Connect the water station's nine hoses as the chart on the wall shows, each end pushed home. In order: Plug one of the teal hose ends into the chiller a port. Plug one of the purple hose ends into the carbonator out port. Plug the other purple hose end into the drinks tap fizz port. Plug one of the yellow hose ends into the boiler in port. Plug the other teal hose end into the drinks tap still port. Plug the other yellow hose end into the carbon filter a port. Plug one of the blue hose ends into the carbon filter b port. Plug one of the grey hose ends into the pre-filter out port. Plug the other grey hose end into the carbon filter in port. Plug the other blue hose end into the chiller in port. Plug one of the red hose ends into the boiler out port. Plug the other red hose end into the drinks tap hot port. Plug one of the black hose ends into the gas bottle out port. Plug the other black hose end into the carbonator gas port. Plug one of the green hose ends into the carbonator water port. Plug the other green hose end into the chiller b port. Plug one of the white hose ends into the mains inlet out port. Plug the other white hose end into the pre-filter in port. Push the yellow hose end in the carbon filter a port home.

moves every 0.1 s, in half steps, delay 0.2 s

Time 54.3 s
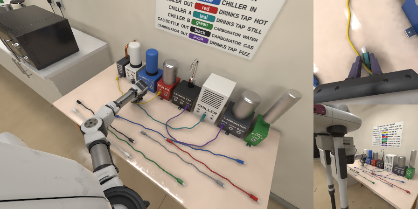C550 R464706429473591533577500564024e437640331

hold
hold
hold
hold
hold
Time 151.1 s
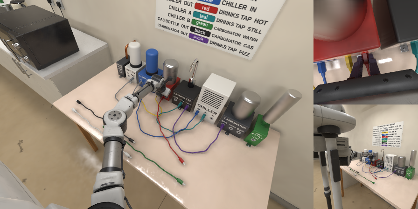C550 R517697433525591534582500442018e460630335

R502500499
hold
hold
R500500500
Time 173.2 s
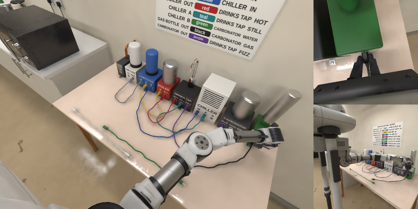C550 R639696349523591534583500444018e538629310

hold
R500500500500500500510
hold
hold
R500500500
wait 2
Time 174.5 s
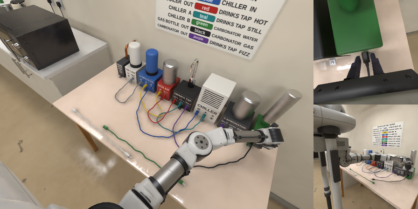C550 R639695349524591535582500443028e537627310

R405454507500462500500e430452554
R385468510498452501500e423460552
R378474514498446501500e423466546
R373484514499446502500e423470537
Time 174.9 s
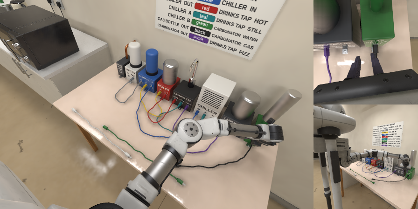C550 R626685349518590539591500459028e526619320

R373484514499446502500e426474532
R373486512498446501500e423476529
R373486512498446501500e422478525
R371488512499446502500e423482521
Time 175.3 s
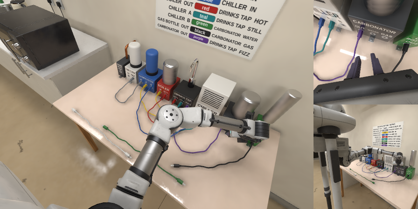C550 R599680352502590543600500497028e509612328

R373488512499446502500e422486517
R374490509498446501500e419488514
R372492510498446501500e420486509
R372492510498446501500e412486505
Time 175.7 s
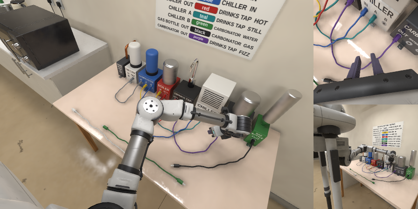C550 R572676354486590540594499535028e492607333

R374492509498446501500e413488501
R374494509498448501500e412492497
R374496509498448501500e409492492
R374496509498448501500e410494487
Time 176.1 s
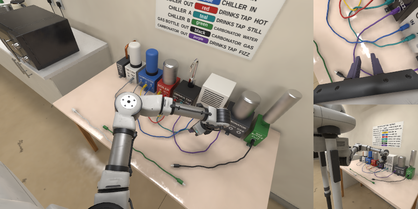C550 R545674356472591532573499568028e473604334

R376498509499450502500e410496483
R376500509499452502500e409496477
R376504509498454501500e409496471
R380508508500456500500e414498467
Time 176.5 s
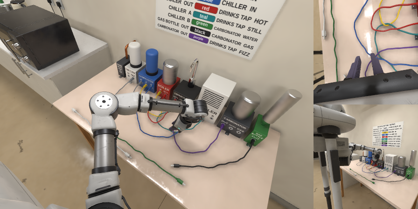C550 R519674358462591519543499590028e453603332

R392512506500464500500e425504468
R406514507498472501500e436504470
R431516504500480500500
R454514504501488502500
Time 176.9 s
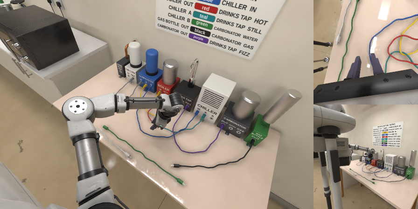C550 R494675359459591506513500599028e435603325

R478508502
hold
R500500500
hold
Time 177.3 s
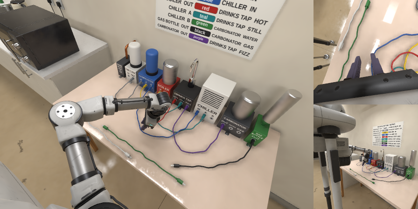C550 R483678360458591501503500600028e428604321

hold
B500497500
B499492500
B498485500
B497480500
B497475500
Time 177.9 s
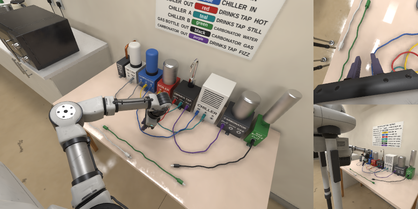C550 R484678359458591501503500600028e429604321

B497470500
B496466501
B495462501
B495460500
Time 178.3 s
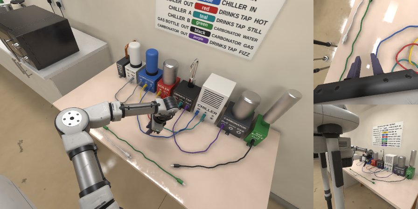C550 R491678352458591501503500600028e437604314

B495459500
B495458500
B495458500
B495459500
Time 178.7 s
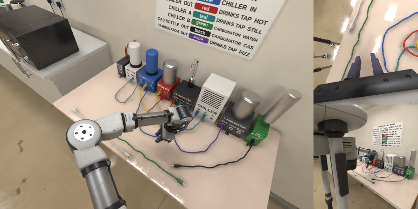C550 R504678341458591502503500600028e449604302

B495460501
B495463501
B496466500
B496471500
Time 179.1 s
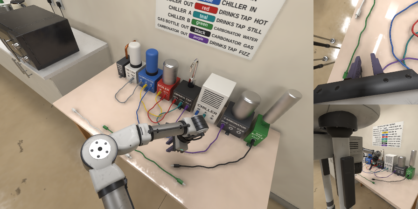C550 R517678329458591501503500600028e463604290

B497475500
B498481500
B498486500
B499492500
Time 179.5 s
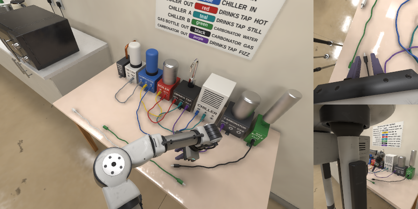C550 R527678320458591501503500600028e472604282

hold
hold
hold
hold
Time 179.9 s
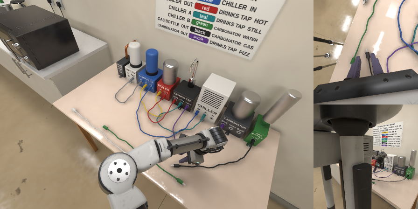C550 R530678317458591502503500600028e475604279

hold
R500518500
R500536500
R502554499
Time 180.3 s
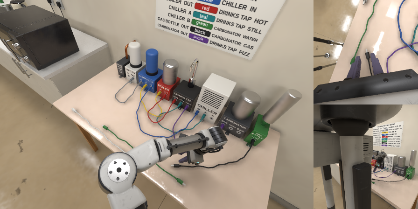C550 R530678317458591501503500600028e475604279

R502564499
R500558500e506528509
R500540500
R501520498
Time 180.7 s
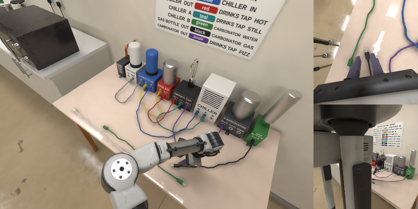C550 R530688317458591501503500600028e476610281

hold
R500500500
hold
hold
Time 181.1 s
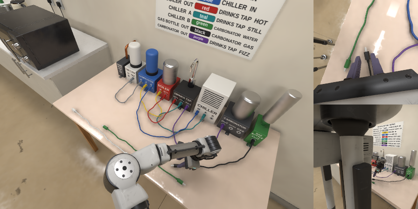C550 R530694317458591501503500600028e476613281

hold
R499518502500502500500
R497538503
R496548501500502500500
R496548501500502500500
R498538501e503516503
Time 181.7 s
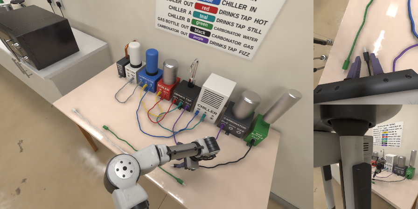C550 R530698317458591502504500600028e476615282

R500526500
R500512500
hold
hold
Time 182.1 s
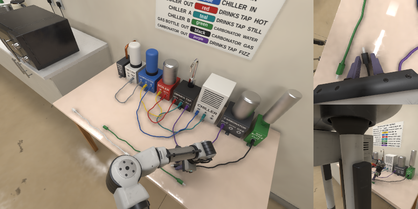C550 R529706317458591502505500600028e477619283

hold
R500498500500500500472
hold
R500500500
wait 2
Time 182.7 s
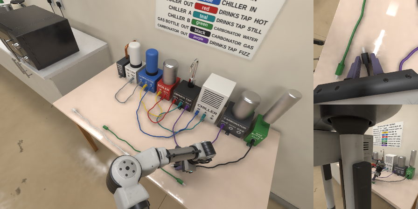C550 R529706317458591502505500600028e477619282

hold
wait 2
R502482501500502500500
R505462503500504500500
R514440507500512500500
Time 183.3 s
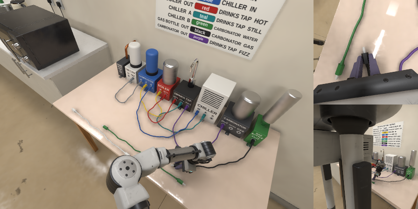C550 R529706317458591502505500600018e477619282

R528424511500522500500e515452502
R549416520500536500500e529444507
R566418528500548500500
R573434532500556500500
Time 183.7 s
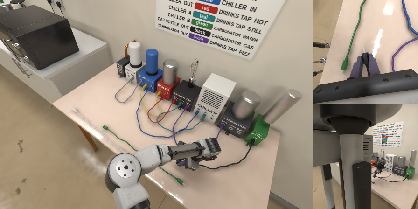C550 R533694319458591506514500599018e478613282

R577454533501558502500
R577470533501558502500e543484515
R579478532500558500500e539486512
R579484532501558498500e534494511
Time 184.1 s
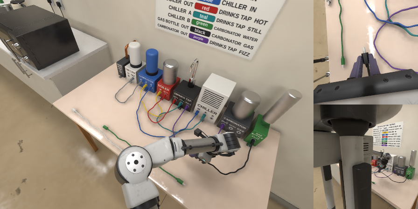C550 R547680325463591521551500586018e486605285

R579490532501560498500e530500511
R579496531500560500500e530506511
R578500529500558500500e530510511
R578504529502558499500e530512511
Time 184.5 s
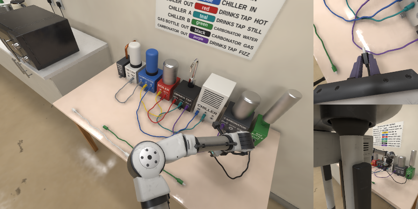C550 R564677332476591535582500557018e494603288

R581506530502558499500e530512511
R581512530502558499500e532520512
R580516528500560500500e532526512
R580522528500560500500e534530511
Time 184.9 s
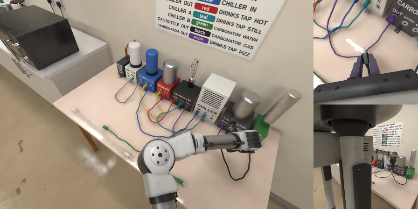C550 R581677339492591541599501517018e501606290

R582528528501558498500e536534511
R583542530501556498500e542544511
R579554531500554500500e548552510
R567556532500542500500e554550508
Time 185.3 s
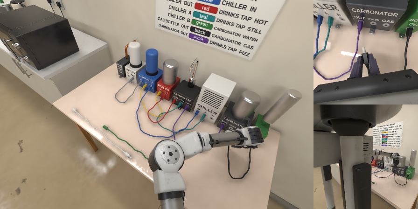C550 R599682345511591540596501473018e509612292

R554550531501528498500e549546505
R536536527501516498500e538532502
R522520521
R509508512
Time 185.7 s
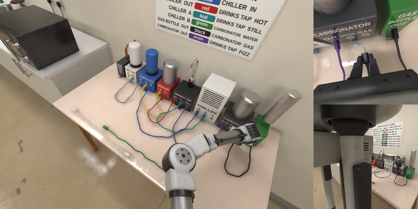C550 R614693352523591535583500444018e520622294

hold
hold
hold
hold
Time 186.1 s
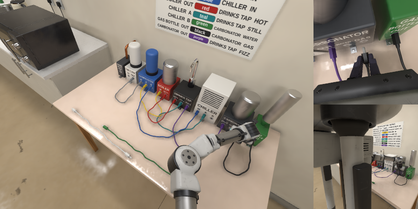C550 R617696354524591534581500442018e523625294

hold
R504500501
R507502504
R509502504
R507502504
R507502504
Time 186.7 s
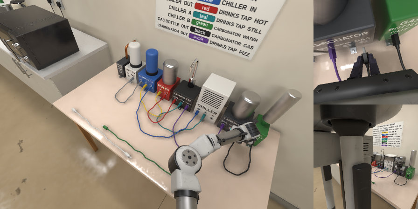C550 R617696355524591534582500442018e524625294

R505502505498502501500
R506500507
R506500509500500500500
R508500508
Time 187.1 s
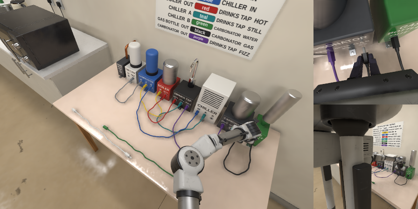C550 R619697356524591534581500442018e527626294

R507498511
R507498511
R507500511
R509498510
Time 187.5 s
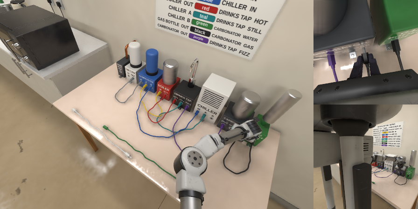C550 R620697358524591534581500442018e529626294

R509498512
R509498512
R510498514
R513498517
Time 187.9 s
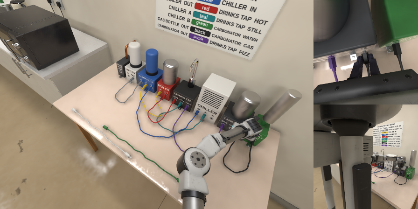C550 R621697359523591533581500442018e532627293

R513500519
hold
hold
R506500509
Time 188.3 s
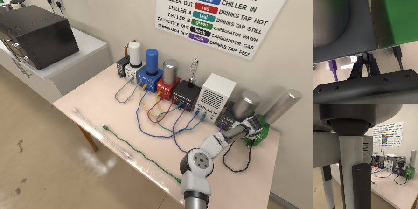C550 R622697361523592532581500442018e534628293

R505500505
R502500501
R499498498
hold
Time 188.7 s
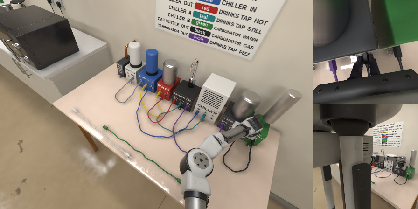C550 R622697361523592532581500442018e534628293

R499498498
hold
hold
R499500498500500500510
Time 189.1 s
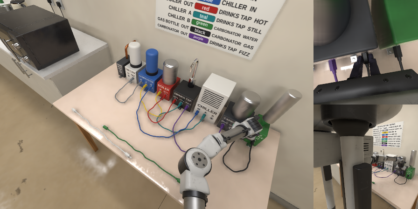C550 R622697361524591534581500442018e533628293

R500500500
hold
hold
hold
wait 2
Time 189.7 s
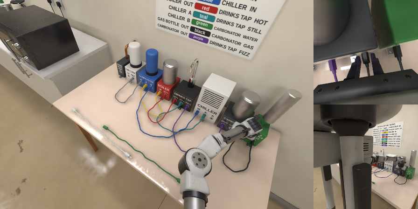C550 R622697360524591533581500442028e533628293

hold
R499484496e496482501
R493466489500502500500
R473448478502512499500
R454446467500522500500
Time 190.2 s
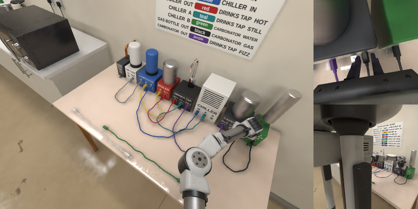C550 R622695360524591533581500442028e532627293

R432454454500536500500e392472498
R416468442501548502500e380482491
R404484435501552502500e373496482
R403492433500554500500e372506472
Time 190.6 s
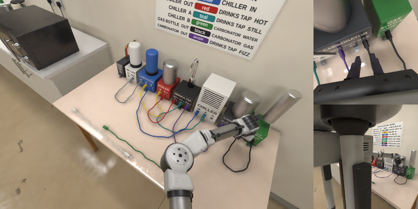C550 R611685352530591529568500427028e517620294

R401498433500554500500e383512465
R401504432498554501500e392518461
R401508432498554501500e399524457
R401506432500554500500e406518451
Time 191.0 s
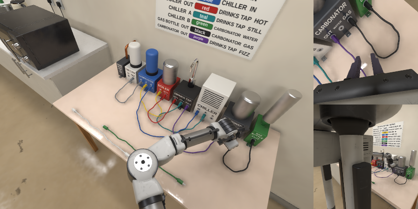C550 R590683337539591516535501406028e490620289

R398512430501554502500e416524448
R399510432499554502500e423524444
R399514432498552501500e426524439
R399518432498550501500e431520438
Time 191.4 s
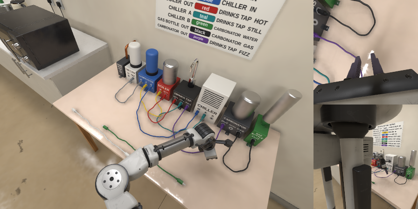C550 R569684323542591500496501400028e470625278

R399524432498548501500e437524436
R402524435498546501500e444518437
R410526443498538501500e453512442
R425528452498530501500e464514450
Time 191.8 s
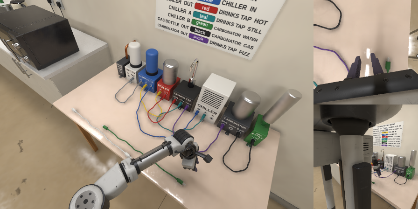C550 R548688309539591485462501408028e455629265

R444526463499520502500e473512460
R463520477501512502500e483504474
R482512488
hold
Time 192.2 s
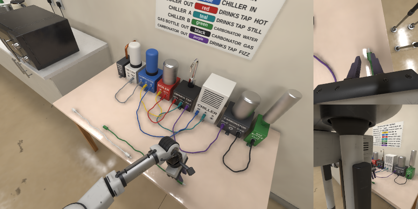C550 R534693299535591477445500417028e446632254

hold
hold
hold
R502518499500502500500
R503536497
